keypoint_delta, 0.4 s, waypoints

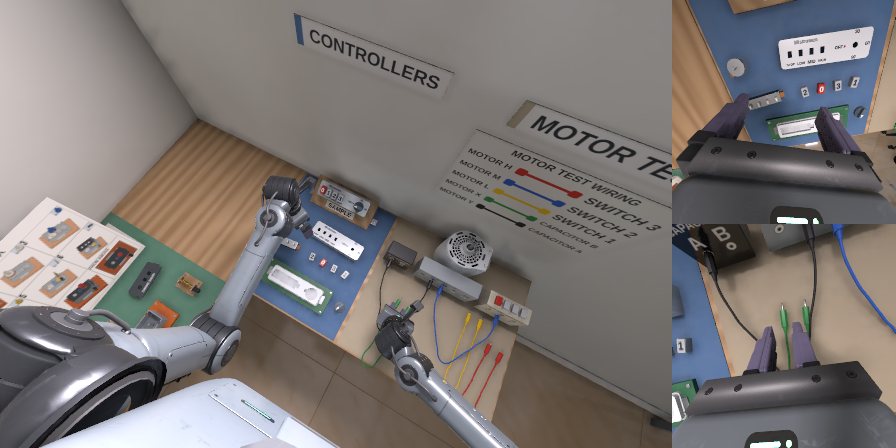R 193 894 48, 26 88 39, 83 0 -56, 25. L -117 780 303, 6 100 -1, 64 -4 -77, 94. Base. Camera 960, 0 93 36, 100 0 0

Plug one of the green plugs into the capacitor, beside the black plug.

R514544524496507488494507485 L500500500 B500500500
